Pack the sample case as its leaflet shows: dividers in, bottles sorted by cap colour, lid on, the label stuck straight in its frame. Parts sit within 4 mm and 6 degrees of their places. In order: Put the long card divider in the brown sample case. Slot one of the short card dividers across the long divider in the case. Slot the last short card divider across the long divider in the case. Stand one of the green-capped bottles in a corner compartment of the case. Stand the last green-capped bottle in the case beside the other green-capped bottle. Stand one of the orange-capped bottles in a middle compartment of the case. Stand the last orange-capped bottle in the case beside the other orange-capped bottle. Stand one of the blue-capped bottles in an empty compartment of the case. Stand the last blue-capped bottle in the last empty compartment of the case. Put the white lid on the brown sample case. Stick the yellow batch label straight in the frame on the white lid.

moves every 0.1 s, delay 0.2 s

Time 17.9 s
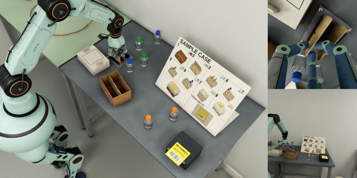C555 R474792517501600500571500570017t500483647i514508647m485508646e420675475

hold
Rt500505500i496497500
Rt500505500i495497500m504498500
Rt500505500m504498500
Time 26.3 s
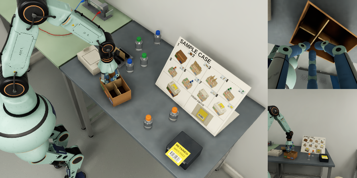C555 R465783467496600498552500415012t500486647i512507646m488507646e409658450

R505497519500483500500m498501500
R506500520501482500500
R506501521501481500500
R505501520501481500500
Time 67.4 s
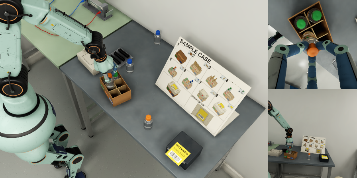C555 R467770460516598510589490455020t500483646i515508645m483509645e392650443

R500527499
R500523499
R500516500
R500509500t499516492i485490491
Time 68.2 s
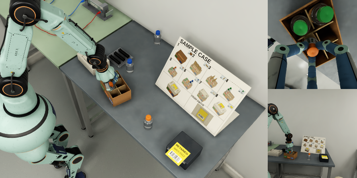C555 R467786460516598510589490455020t500482646i515508645m483509645e405655445

hold
hold
Rt500499500m501500500
Rm501500500
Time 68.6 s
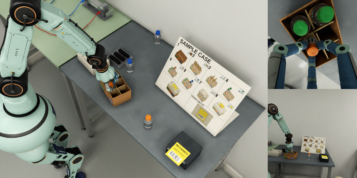C555 R467787460516598510589490455026t500479646i517510645m480510646e405655445

hold
hold
R500496500
R500491500
R502485497500501499500
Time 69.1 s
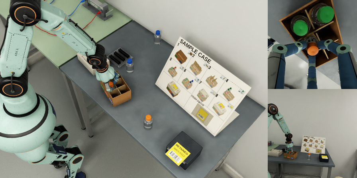C555 R467786460516598510589490455027t500478646i518510645m481510646e404655445

R505482494500502499500t500495500i504503500m496502500
R511483486501504498500t500494500i506503501m495503500
R519486478502507497500t500494500i506504501
R526492471502510496500m497503501
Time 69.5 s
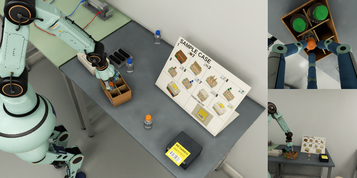C555 R468781459517598510588490454028t500477646i518511645m480510646e400653444

R531497465502512495500
R533500461502512494500t500499501i501501501
R533500460502513494500
R533501461501513494500
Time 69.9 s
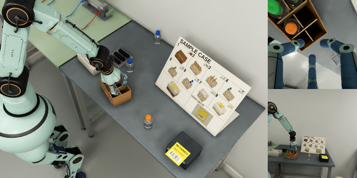C555 R478777447524597511580487442040t500472646i524514646m476514646e403654441

R534501461501513494500
R533501462501513494500
R532501462501512493500
R529500466500511494500
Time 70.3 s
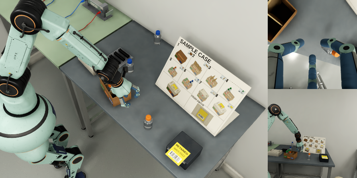C555 R494777430533594508566483427041t500471647i525515647m475514647e411657435

R524500472500510495500
R518501480500507496500
R511500488500504497500
R505500494
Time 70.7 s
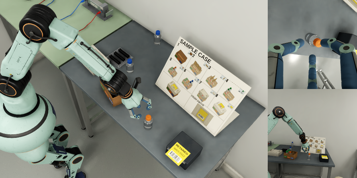C555 R507777415542591503551479417041t500471647i525515647m475514647e418661430

hold
hold
hold
R501501500
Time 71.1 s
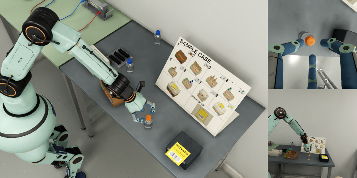C555 R510777411544590501548478415041t500471647i525515647m475514647e420663429

R502502500
R504504501
R505507501
R506509501
R505510501500501500500
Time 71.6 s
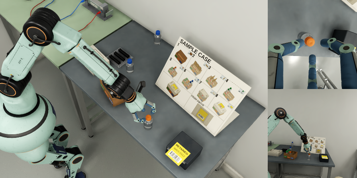C555 R511778411544590501548478415041t500471647i525515647m475514647e421663429

R504512500
R503513500
R502512500
R500511500
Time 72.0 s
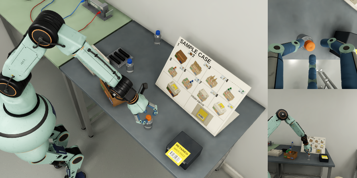C555 R513783412544590501547478415041t500471647i525515647m475514647e425666428

R500508500
R500505500
hold
hold
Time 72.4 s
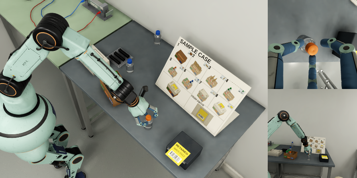C555 R514788412544590501547478415041t500471647i525515647m475514647e427669428

hold
Rt500513500i490494500m510494500
hold
Rt500507500i495497500m505497500
Rt500504497i494496497m506496497
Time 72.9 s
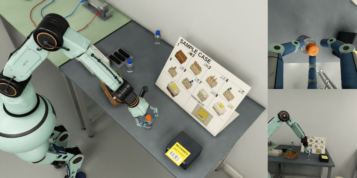C555 R513788412544590501547478415032t500477647i521513647m479512647e428669428

Rt500505496i491495495m508495495
Rt500509496i488493494m511494495
Rt500510497i488493495m510494496
Rt500510497i487493495m511493496
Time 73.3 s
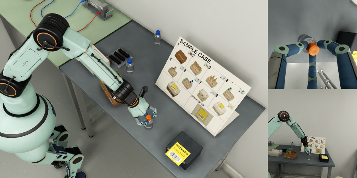C555 R513788412544590501547478415023t500481646i517510646m483510646e427669428

Rt500511496i486492494m512492495
Rt500511495i485491492m513491493
Rt500512495i484491491m514490493
R501499501t500513494i483490490m515490492
R501495501i482490490m516489492
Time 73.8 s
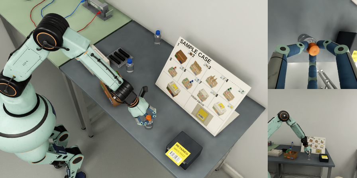C555 R513788411544590501547478415022t500482646i517510647m484510646e427668428

R498489504500499500500t500514493m517489490
R494483509500497501500t500512495i486493493m515490492
R489478517500494503500
R484474525499491504500t500513494i485492492m517490491
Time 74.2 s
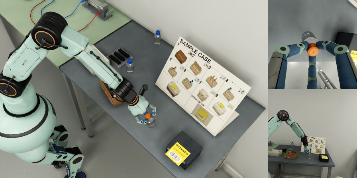C555 R512784413543590502549478416020t500482646i515509646m483509646e424666429

R480473531499489504500t500515493i483491491m519489489
R477474536499487505500t500516492i481490489m521488488
R476475540499486506500t500517491i480489488m522487486
R476475540499486506500
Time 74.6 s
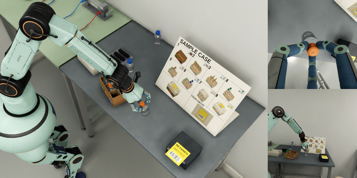C555 R505774425538592506561480423020t500482646i515509646m483509646e417660433

R475477541498486506500
R475480541498486506500
R475486541498486506500
R474495542498486506500
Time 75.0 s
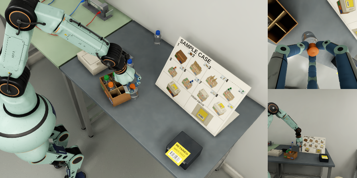C555 R492762444527596510579484441020t500483646i515509646m483510646e403654440

R476504539499487506500
R479509535499488505500
R484510527499490504500
R489508519499494503500
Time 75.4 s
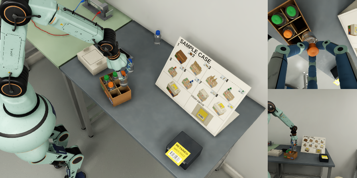C555 R481763461518598511590489458020t500483646i515509646m483510646e399652443

R493505511500497502500
R497502504500498501500
hold
hold
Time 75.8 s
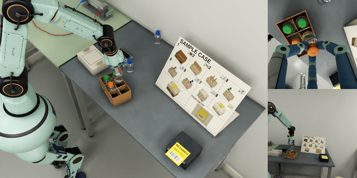C555 R478765467514598511593491464020t500483646i515509646m483510646e399653445

R500502500
R499505500500500499500
R499509500500500498500t500516492i480490489m521486486
R500513499
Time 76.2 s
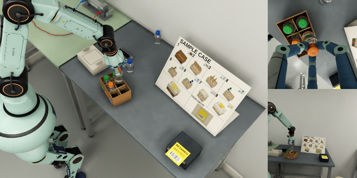C555 R478766466514598511593491464020t500483646i515509646m483510646e400653445

R500519499500500499500
R500524500
R500527500
R500527500
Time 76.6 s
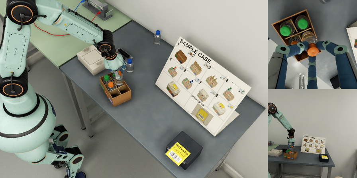C555 R478775466516598511593489464019t500483646i515509646m483509646e404655446

R500523500
R500517500
R500510500
R500505500t500512494i485492492m517489490
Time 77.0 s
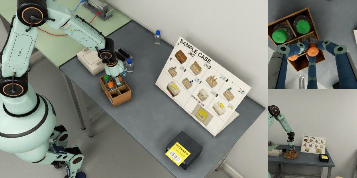C555 R478784466516598511593489464019t500483646i515509646m483509646e409658447

R499502500t500504498i495497498m506496497
Rt500499500i501501500m499500500
Rt500497500i503502500m497502500
Rt500496500i504503500m496502500
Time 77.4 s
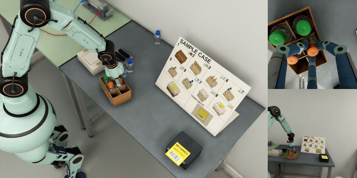C555 R478786466516598511593489464021t500482646i515509646m482509647e411659448

hold
Ri502501500m499501500
Rt500499500
Rt500499500i501500500
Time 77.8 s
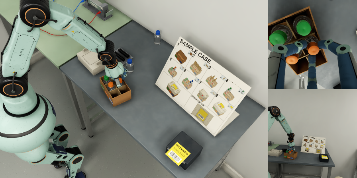C555 R478786466516598511593489464030t500478646i519512646m479511647e411659448

Rt500498500
Ri501501500m500501500
hold
Ri501500500
hold
R500496500
R500491501
R501485504501500499500
R503482509501499498500t500495500i504503500m496502500
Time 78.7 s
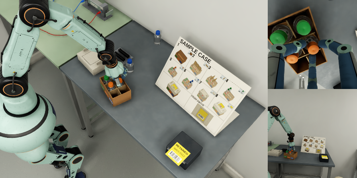C555 R478785466516598511593489464032t500476646i521512646m479512647e411658448

R507483518503498497500
R510487529505497495500t500496500
R514493539507495493500
R515499545508494492500
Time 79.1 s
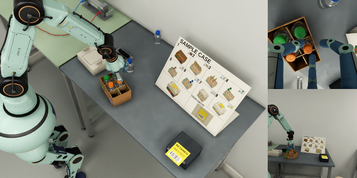C555 R480778472519597515593487466040t500471646i524514646m476514647e407656448

R515501543508495493500
R513502537507495494500
R510501527505496495500
R506501517503498497500
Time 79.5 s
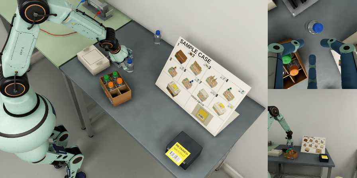C555 R487777493528592528594480472042t500471646i525515646m475514647e410659453

R503500509502499498500
hold
hold
hold
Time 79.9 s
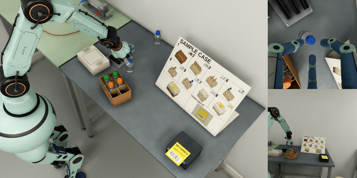C555 R488778498530590531594478473042t500471646i525515646m475514647e411660454

R501501501
R501502502
R502504503
R503506504
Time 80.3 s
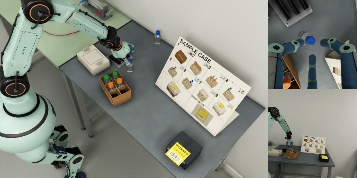C555 R488778498530590532594478473042t500471646i525515646m475514647e411660455

R504508505
R504510505
R503512504
R502512502
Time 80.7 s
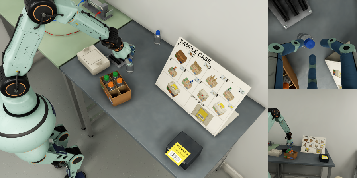C555 R490781500530590532594478473042t500471646i525515646m475514647e413662456

R501512501
R501511500
R500509500
R500506500
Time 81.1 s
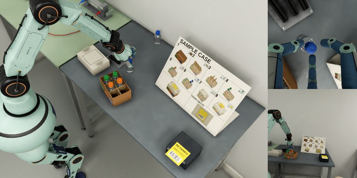C555 R491787501530590532594478473042t500471646i525515646m475514647e418665458

hold
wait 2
Rt500512500i490494500m511494500
hold
Rt500511500i490494500
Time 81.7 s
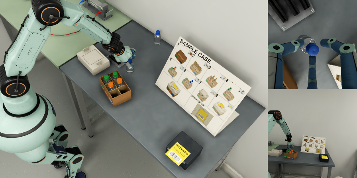C555 R491788501530590532594478473042t500471646i525515646m475514647e418666459

Rt500503498i496497498m505497497
Rt500505496i493496495m507494495
Rt500506496i492495495m507494495
Rt500507497
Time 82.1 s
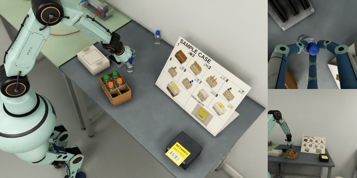C555 R491788501530590532594478473024t500480647i518511647m483511647e418666458

R500500500501500500500t500508497i492495496m507493496
Rt500509496i491495495m508493496
Ri490494494m508492495
Rt500510496i489494494m509491495
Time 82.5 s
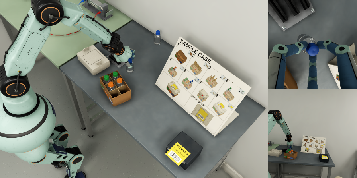C555 R490788501530590532594478473023t500480646i517510646m485510645e418666458

R500498501t500511495i488493494m510490494
R500495501t500512495m511490494
R500488498500500500500t500513494i488492493m513490492
R498479493499501501500m514490492
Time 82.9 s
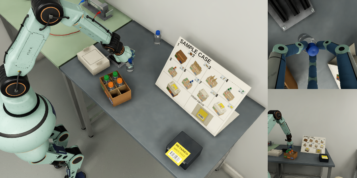C555 R490788501530590532594478473021t500480646i515509645m484510645e418666458

R495470486498501502500t500511495i492494495m511491494
R492464479497502502500t500512495i490493495m513490493
R490461473497503503500t500514493i488492493m515489491
R488463467496503504500t500516492i486491492m517487490
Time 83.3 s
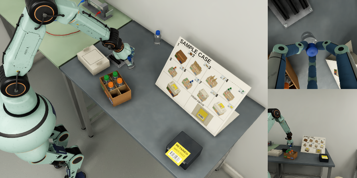C555 R489777496529591530594479473020t500480646i514508644m484509645e410659453

R487467462495502504500
R485471458495502504500m516487490
R484477456496503505500
R484482454496503505500
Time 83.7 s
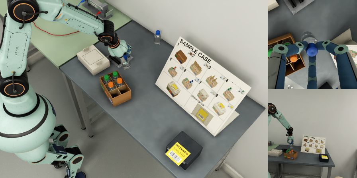C555 R485763483526593524594481470020t500481645i514508644m484509645e400654447

R485491455496503505500
R485501458496503505500
R487512464496503504500
R491520472496502504500
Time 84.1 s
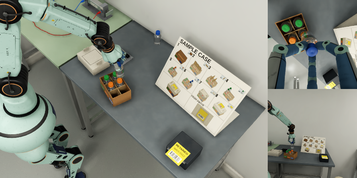C555 R478756464521596518593486467020t500480646i514508644m484509645e391650442

R494522480497502504500i487491492
R496517487
R498511493499501501500
hold
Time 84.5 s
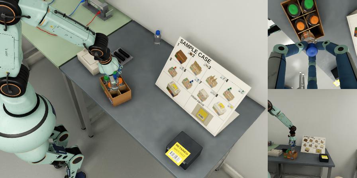C555 R473764450516598513593490464020t500480646i514508644m484509645e393650440

R500501500499500500500i488491493m516486490
hold
R499499500
R499501500
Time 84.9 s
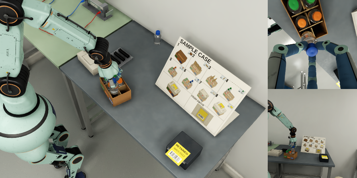C555 R473766449515598512593490464020t500480646i514508644m484508645e394651440

R500504500
R500508500
R500512500
R500517500501500499500
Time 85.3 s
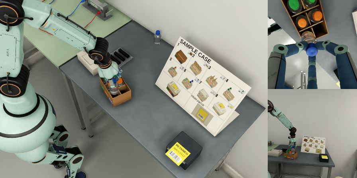C555 R473767449515598511593490464020t500480646i514508644m484508645e395651441

R500522500
R500526499t500517491m515486489
R500527500
R501524500
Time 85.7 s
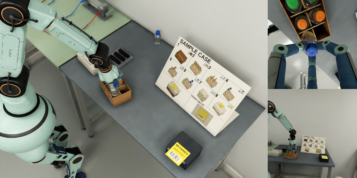C555 R473774449516598512593489464020t500480646i514508644m484508645e399652441

R500519500
R500513500t500516492i489491494
R500508500
Rt500508496i494495497m508492495
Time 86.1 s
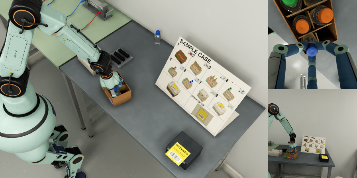C555 R473785449516598512593489464020t500480645i514508644m484508645e408656441

R500501500t500501500i499500500m500500501
Rt500498500i501502500m498501500
Rt500498500i502502500m498501500
hold
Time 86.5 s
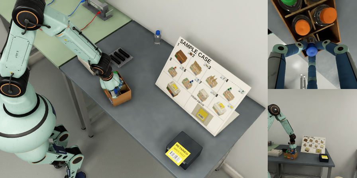C555 R473787449516598512593489464021t500479646i515507645m484508646e409656441

hold
hold
hold
hold
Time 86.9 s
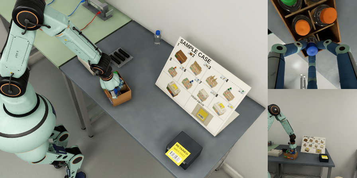C555 R473787449516598512593489464026t500477646i517510645m482510646e409656441

hold
R500495500
R500490500
R501485504
R504482509t500495500i504502500m495503500
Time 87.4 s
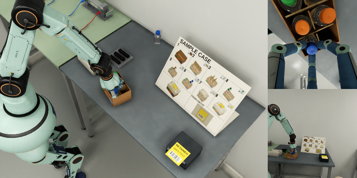C555 R473785449516598512593489464026t500477646i517510645m482510646e408656441

R510483519501499499500i506504501m494504501
R516486528501498498500i507504501
R520492538502498497500t500497501i505503501m497503501
R524497545503498497500m498502500
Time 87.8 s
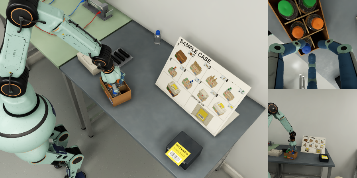C555 R477778457518598513593488465036t500473646i522512646m477513646e404655443

R526500548503498496500i502501501
R526501549503498496500
R526501548503498496500
R526501549503498496500
